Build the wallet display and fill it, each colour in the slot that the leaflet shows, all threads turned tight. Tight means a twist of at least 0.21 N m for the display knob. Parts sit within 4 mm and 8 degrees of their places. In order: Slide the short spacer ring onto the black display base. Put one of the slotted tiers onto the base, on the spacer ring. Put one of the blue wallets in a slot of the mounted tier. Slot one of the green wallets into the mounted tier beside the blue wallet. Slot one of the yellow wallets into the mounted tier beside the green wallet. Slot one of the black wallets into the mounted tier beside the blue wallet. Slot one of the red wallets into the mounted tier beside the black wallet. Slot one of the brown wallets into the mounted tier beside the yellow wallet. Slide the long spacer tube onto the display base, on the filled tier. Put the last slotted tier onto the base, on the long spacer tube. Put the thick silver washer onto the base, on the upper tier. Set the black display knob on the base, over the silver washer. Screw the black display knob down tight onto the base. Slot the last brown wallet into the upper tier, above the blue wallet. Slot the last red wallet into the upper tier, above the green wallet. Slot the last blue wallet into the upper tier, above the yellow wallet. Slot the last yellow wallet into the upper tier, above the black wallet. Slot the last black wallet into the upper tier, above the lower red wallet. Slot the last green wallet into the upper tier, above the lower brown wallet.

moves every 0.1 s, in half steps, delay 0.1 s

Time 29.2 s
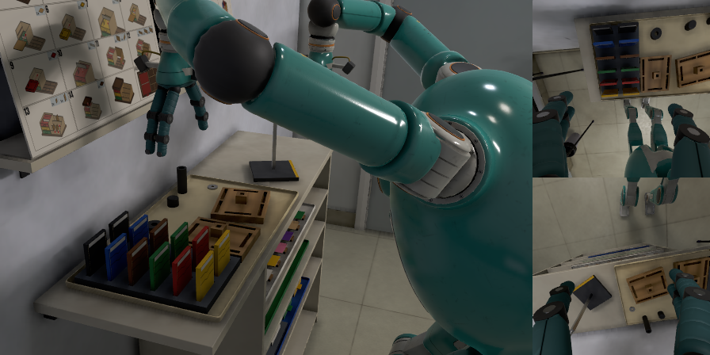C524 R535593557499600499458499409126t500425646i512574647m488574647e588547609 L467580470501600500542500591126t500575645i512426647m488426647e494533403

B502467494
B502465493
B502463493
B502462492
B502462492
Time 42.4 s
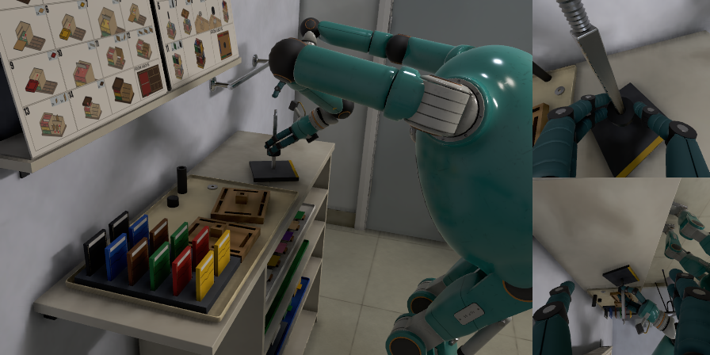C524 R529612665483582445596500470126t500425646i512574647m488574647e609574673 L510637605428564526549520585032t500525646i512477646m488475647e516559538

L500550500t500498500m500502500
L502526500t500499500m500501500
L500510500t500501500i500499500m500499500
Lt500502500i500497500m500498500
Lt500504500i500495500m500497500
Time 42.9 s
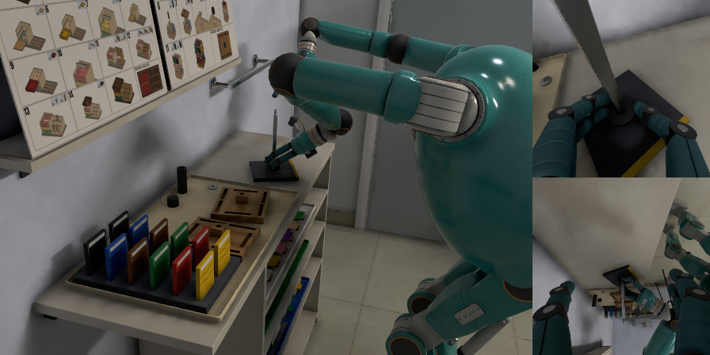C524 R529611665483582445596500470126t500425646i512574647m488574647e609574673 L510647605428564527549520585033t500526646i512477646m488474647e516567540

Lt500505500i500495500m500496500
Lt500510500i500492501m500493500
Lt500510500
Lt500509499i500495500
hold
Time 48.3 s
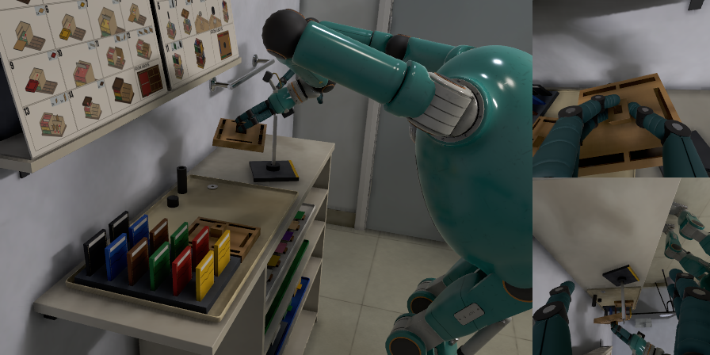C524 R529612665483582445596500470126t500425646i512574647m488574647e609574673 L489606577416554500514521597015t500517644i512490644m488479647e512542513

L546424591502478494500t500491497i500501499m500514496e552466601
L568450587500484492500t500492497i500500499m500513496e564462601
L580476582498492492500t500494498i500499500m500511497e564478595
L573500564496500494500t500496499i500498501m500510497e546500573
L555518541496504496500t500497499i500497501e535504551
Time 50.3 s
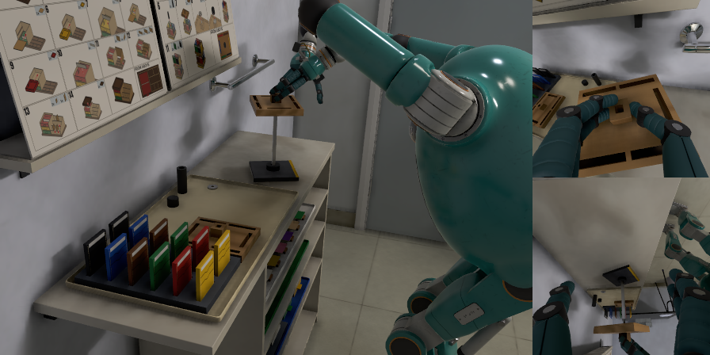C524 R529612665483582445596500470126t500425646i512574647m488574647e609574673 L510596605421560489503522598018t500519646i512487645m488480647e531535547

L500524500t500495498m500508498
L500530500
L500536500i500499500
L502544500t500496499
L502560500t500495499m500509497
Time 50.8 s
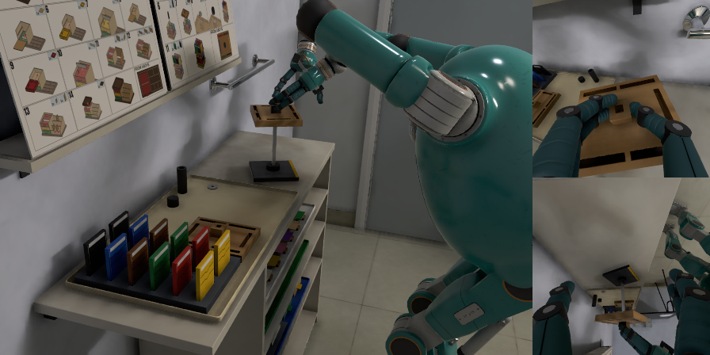C524 R529612665483582445596500470126t500425646i512574647m488574647e609574673 L510604606420560489503522598019t500519645i512486645m488480647e530539549

L500574500
L500582500t500494498i500501500
L502582500m500508498
L502580500500500498500m500507498
L500576500t500495498i500500499
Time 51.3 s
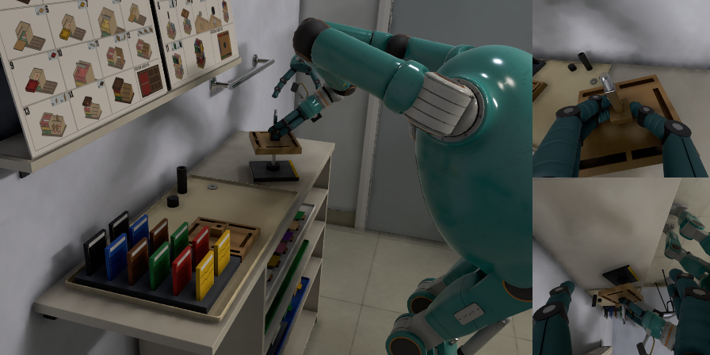C524 R529612665483582445596500470126t500425646i512574647m488574647e609574673 L510625605420560489503522597019t500519646i512486645m488480647e529551554

L500564500i500499500
L502546500t500497499m500505498
L502524500t500499500i500500501m500502500
Lt500501500m500499500
L500502500t500502500i500499500m500498500
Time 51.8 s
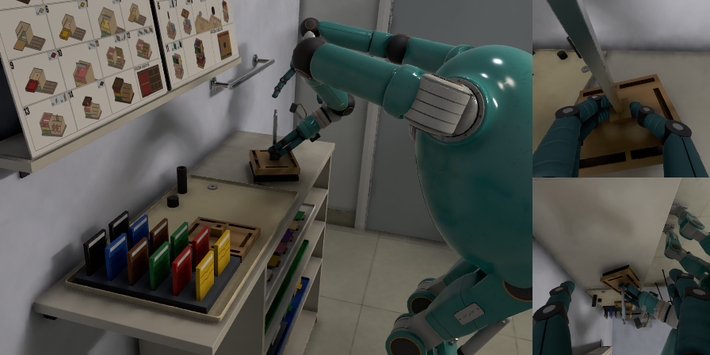C524 R529612665483582445596500470126t500425646i512574647m488574647e609574673 L510638605421560489503522598021t500520646i512485646m488479648e530561557

Lt500503500i500497500m500497500
Lt500504500i500495500m500496500
Lt500508499i500489500m500493499
Li500490500
Lt500505500i500492501
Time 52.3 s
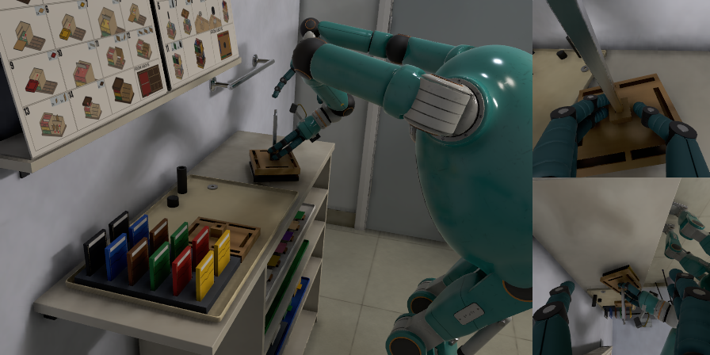C524 R529612665483582445595500470126t500425646i512574647m488574647e609574673 L510638605421560489503522598034t500527645i512478646m488473647e530561557

Lm500499500
L508494502
L526480505i500499500
L542470501500498500500
L546468493500494496500e514476508
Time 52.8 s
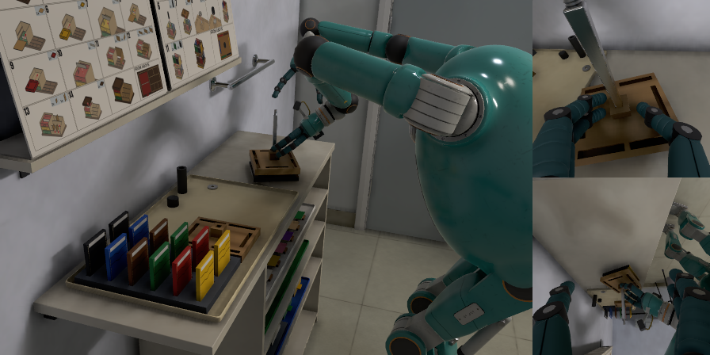C524 R529612665483582445596500470126t500425646i512574647m488574647e609574673 L514635606421560489503522598042t500530646i512472647m488471647e530560558

L534474477502486488500t500493500i500506500m500507500e498474492
L511482448504472478500t500489500i500505500m500511500
L486486424507460472500t500495500i500505500m500505500
L466488411509456472500t500495500i500506500m500505500
L450484407511454474500m500503500
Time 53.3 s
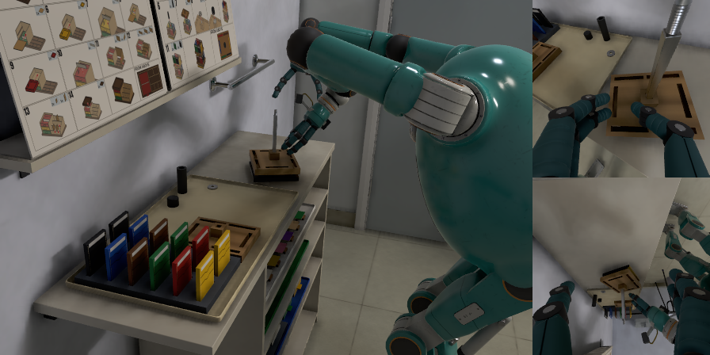C524 R529612665483582445595500470126t500425646i512574647m488574647e609574673 L518630593436573475483518597027t500522646i512477647m488479647e526554551

L434480403513452474500t500494498i500503499m500505499
L422480400516454476500t500499500i500502500m500501500
L414482398518458480500
L412482398518464484500e473484361
L412484400520468486500
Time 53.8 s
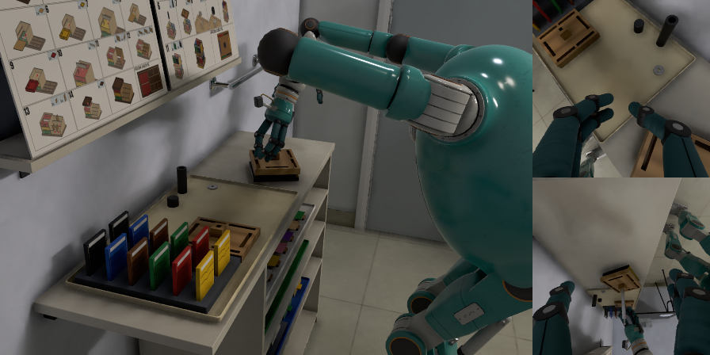C524 R529612665483582445595500470126t500425646i512574647m488574647e609574673 L499625565467588467448512585020t500519645i512482647m488482647e510551518

L412486398522472490500
L412490396522474492500
L416494396522478494500
L418498394522480494500
L420500392522480496500e530502403
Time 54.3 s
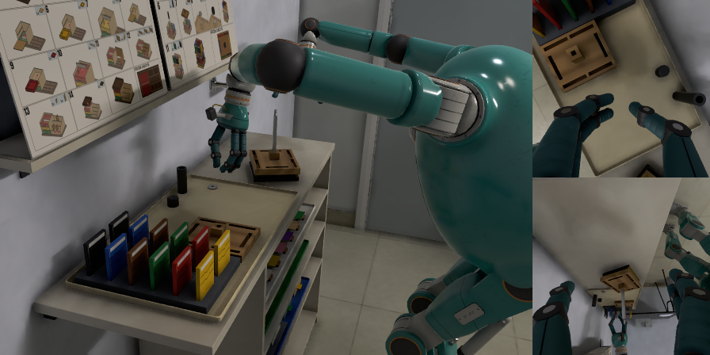C524 R529612665483582445596500470126t500425646i512574647m488574647e609574673 L476623537481596481429500571020t500519646i512482647m488482647e510551483

L422502390522478498500
L424504388522478500500
L424506388522476500500
L426508390520472502500
L426510392518470504500
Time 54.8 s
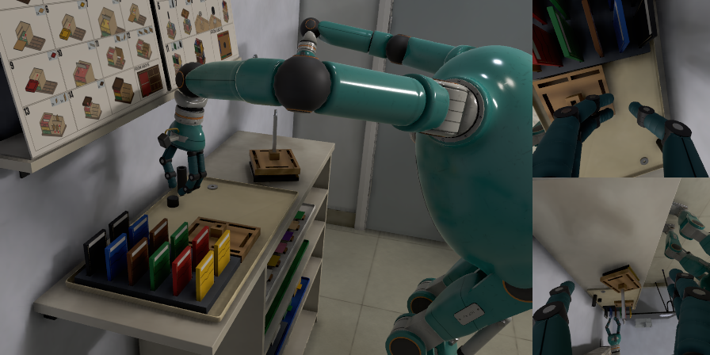C524 R529611665483582445596500470126t500425646i512574647m488574647e609574673 L456624508485599498416488552020t500519646i512482647m488482647e518553461

L432514401516470504500
L446516421514472504500
L461514447508480504500e500502500
L481506476504490502500
hold
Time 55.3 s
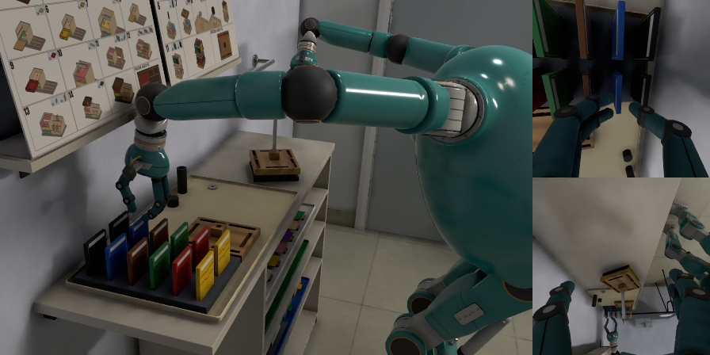C524 R529611665483582445595500470126t500425646i512574647m488574647e609574673 L441628487481598506407480530020t500519646i512482647m488482647e520556456

hold
hold
hold
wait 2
L502524498498498500500
L502542496t500496500i500505500m500504500
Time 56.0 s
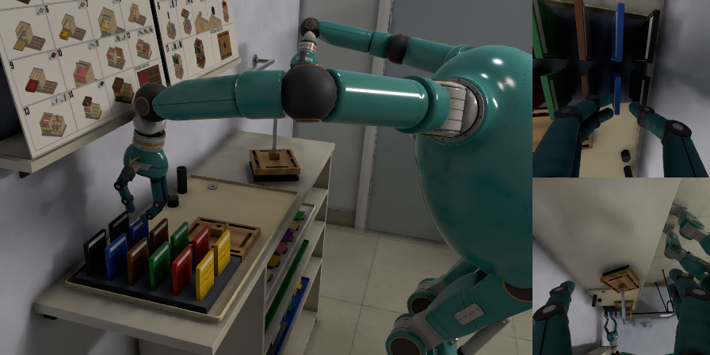C524 R529612665483582445596500470126t500425646i512574647m488574647e609574673 L441628487481598506406480529020t500519646i512482647m488482647e520556456

L502536496498500500500t500495500m500505500
L500516498t500495500i500506500m500505500
Lt500495500i500506500m500505500
Lt500495500i500506500m500505500
Lt500495500i500506500m500506500
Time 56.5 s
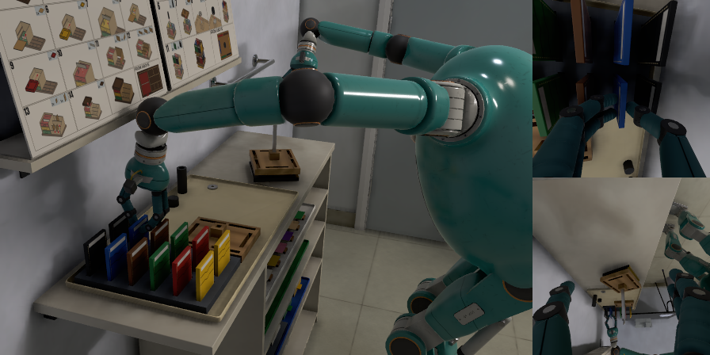C524 R529612665483582445596500470126t500425646i512574647m488574647e609574673 L441634486481598505406480529009t500514646i512488647m488487647e519558456

Lt500499499i500502499m500501499
L500494500t500493497i500505497m500504498
L500488500t500487494i500509495m500508496
L502474504t500484492i500512494m500511495
L508464512502498498500t500485493m500511495
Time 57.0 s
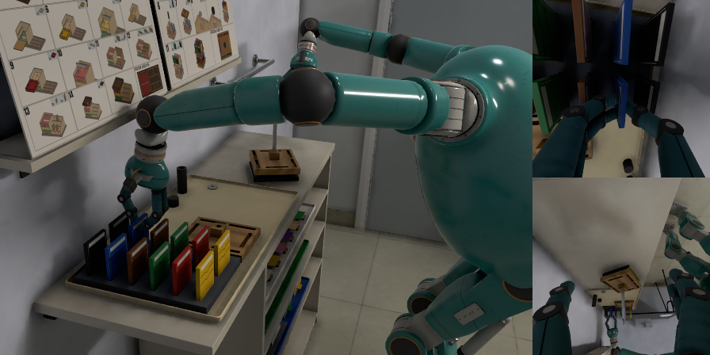C524 R529612665483582445596500470126t500425646i512574647m488574647e609574673 L441633486481598505406480529004t500511646i512490647m488490647e520558456

L527468539506496492500i500513495m500511495
L549478567508496486500m500512495
L562486587508496480500
L568490599504494478500
L568492605498494480500
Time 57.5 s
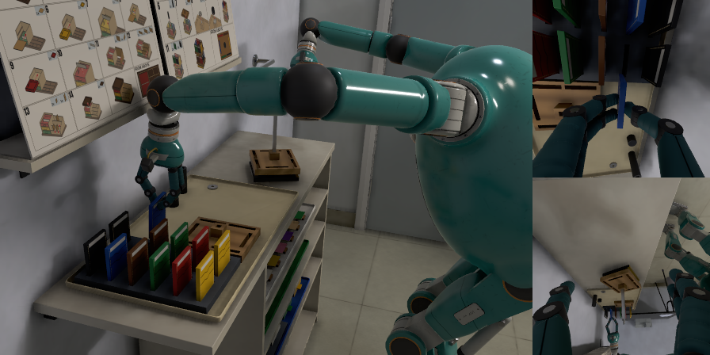C524 R529612665483582445596500470126t500425646i512574647m488574647e609574673 L451626499490599510404488525003t500510645i512490647m488490646e520555457

L566494609496496482500e475488549
L560492611492494486500
L556490615486492490500
L550492619484490494500
L539490621486488500500
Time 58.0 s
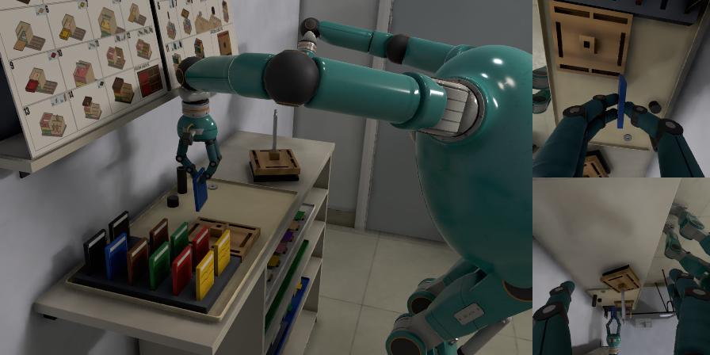C524 R529612665483582445596500470126t500425646i512574647m488574647e609574673 L468624529504600503402503519003t500510645i512490647m488490646e513553471

L533488623486486506500
L527486625488484510500e488488614
L525484625494482514500e496486614
L523484625498480516500e506486610
L523484623502480516500
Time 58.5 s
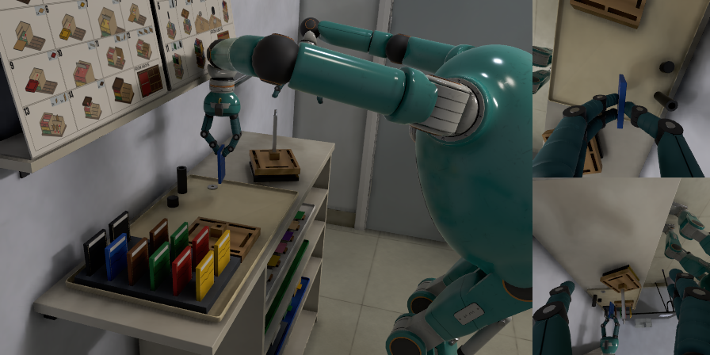C524 R529612665483582445596500470126t500425646i512574647m488574647e609574673 L477620563498600492400499505003t500510645i512490647m488490646e508551501

L523482623506480516500
L529486621510480512500
L535488621512482506500
L546496613512488498500
L554506599510494492500
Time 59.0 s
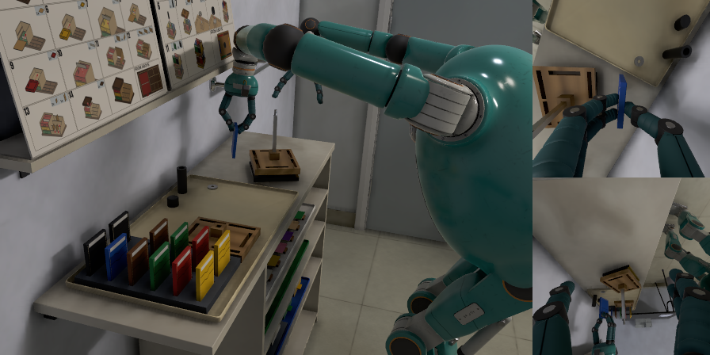C524 R529612665483582445596500470126t500425646i512574647m488574647e609574673 L484616596488599495402487485003t500510645i512490647m488490646e514551529

L551522569506500488500
L541532539502506486500
L524524514
hold
L500500500
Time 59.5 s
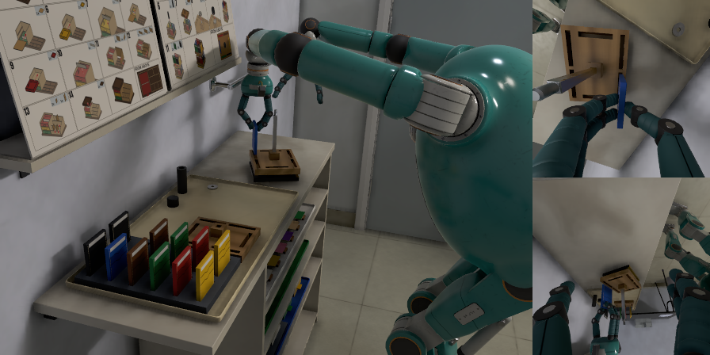C524 R529612665483582445596500470126t500425646i512574647m488574647e609574673 L495621613497600499401497485003t500510645i512490647m488490646e519557542

hold
hold
hold
hold
L500506500496500498500
L500514502492498498500
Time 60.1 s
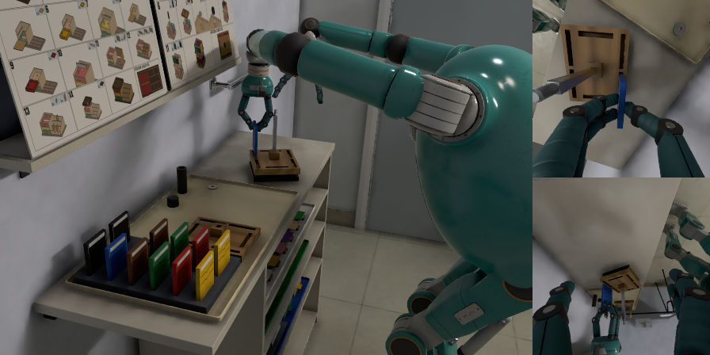C524 R529612665483582445596500470126t500425646i512574647m488574647e609574673 L495621613497600499401497485003t500510645i512490647m488490646e519557542

L500514502
L500508502t500487494i500514493
L500508500
L500512500
L500516500
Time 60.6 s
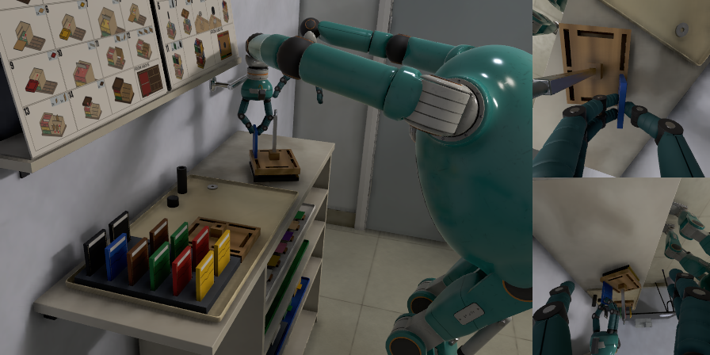C524 R529612665483582445596500470126t500425646i512574647m488574647e609574673 L495624613498600496401497484003t500510645i512491647m488490646e520559545

L500516500
L500510500
L500504500
hold
hold
Lt500490496i500510496m500509497
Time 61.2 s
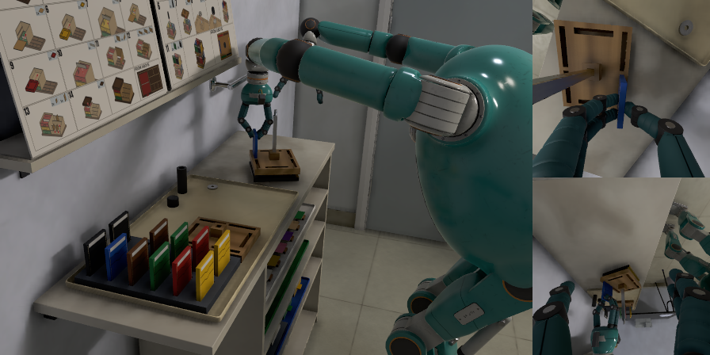C524 R529612665483582445596500470126t500425646i512574647m488574647e609574673 L495627613498600496401497484003t500510645i512491647m488490646e520561545

Lt500497499i500503499m500503499
Lt500501500i500499500m500499500
Lt500502500i500498500m500498500
Lt500503500i500497500m500497500
Lt500504500i500496500m500496500
Lt500506500i500494500m500495500
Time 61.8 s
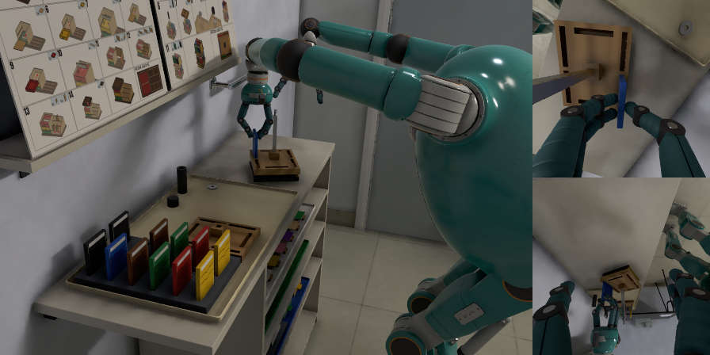C524 R529612665483582445596500470126t500425646i512574647m488574647e609574673 L495627613498600496401497484009t500513645i512487647m488487647e520561545

hold
hold
hold
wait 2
L500496500
L500474500
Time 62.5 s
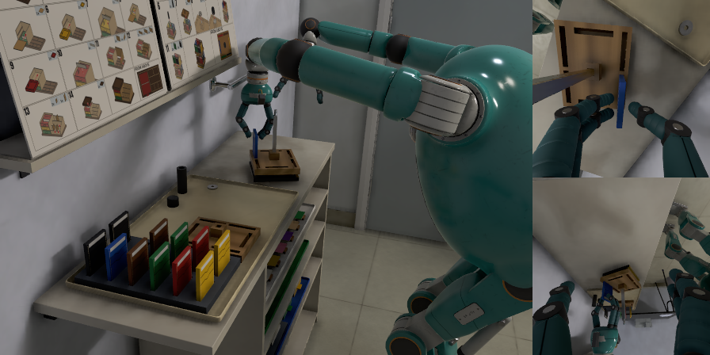C524 R529612665483582445596500470126t500425646i512574647m488574647e609574673 L495627613498600496401497484019t500519645i512482647m488483647e520561545

L498450496500502500500
L490436480496506502500
L481436458492510504500
L472458421488514502500
L468486391482520498500
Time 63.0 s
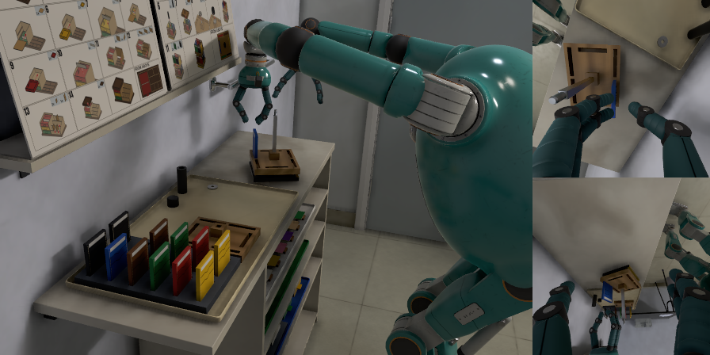C524 R529612665483582445596500470126t500425646i512574647m488574647e609574673 L493613607496600493401495490019t500519645i512482647m488483647e519553542

L469510375478520492500
L475522375480520488500e470494417
Re500504500 L479526374484520486500
L481522374486520486500
L481522372490520484500
